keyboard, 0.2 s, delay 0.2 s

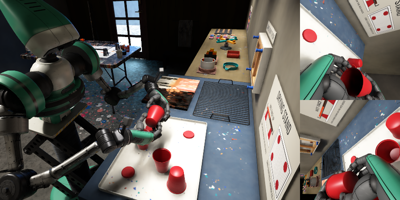R -17 479 617, 30 2 95, 79 56 -26, 48, tips 15 14 124, 21 77 125, 4 77 125, -12 71 122, -28 73 109. L 3 479 682, -31 1 -95, -78 -57 25, 71, tips 15 -3 125, 21 -90 126, 4 -89 126, -12 -85 122, -28 -88 109. Base. Camera 1480, -3 52 85, 100 5 0

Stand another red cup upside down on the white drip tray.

R> a14 s13 k8 q2 x15 L> d2 w7 z17 little -1 -1 -1
